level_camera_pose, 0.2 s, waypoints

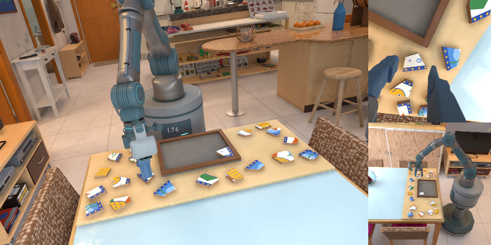R -172 491 683, 6 98 -17, 34 -18 -92, 67. Base. Camera 1295, -5 43 90, 99 11 0
R457623421506598483534482408067 B500500500

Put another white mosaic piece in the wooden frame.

R457628421 B500500501
